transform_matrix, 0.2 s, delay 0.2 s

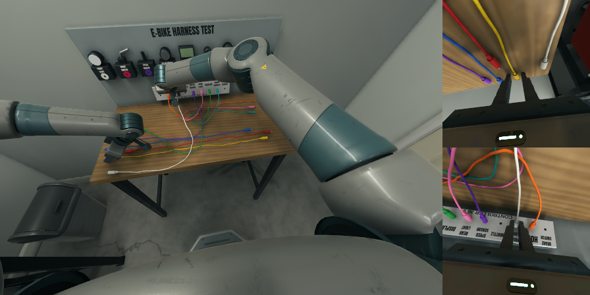R 867 104 85, 69 1 -72, -1 100 0, 12. L 551 404 20, 10 70 -71, -99 15 0, 28. Base. Camera 126 -11 557, 59 -10 -80, -17 -99 0
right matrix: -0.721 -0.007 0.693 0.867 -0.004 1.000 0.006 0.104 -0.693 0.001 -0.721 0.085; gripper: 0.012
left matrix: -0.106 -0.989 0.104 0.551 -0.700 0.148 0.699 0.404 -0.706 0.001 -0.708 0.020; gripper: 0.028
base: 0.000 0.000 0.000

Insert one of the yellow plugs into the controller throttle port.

right matrix: -0.705 -0.008 0.709 0.878 -0.003 1.000 0.008 0.103 -0.709 0.004 -0.705 0.086; gripper: 0.000
left matrix: -0.102 -0.989 0.107 0.552 -0.702 0.148 0.697 0.404 -0.705 -0.004 -0.709 0.017
